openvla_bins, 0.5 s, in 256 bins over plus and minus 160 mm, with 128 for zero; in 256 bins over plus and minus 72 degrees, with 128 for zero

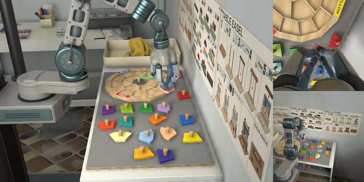R 121 -30 1274, 15 88 45, 87 10 -48, 8, tips 0 -13 157, 13 0 158, 0 14 157, -13 0 157. Base. Camera 655, -3 -89 -46

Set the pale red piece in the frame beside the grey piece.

41 103 188 121 80 113 0 128 129 128 127 128 127 128 128 128 128 128 128 128 128 128
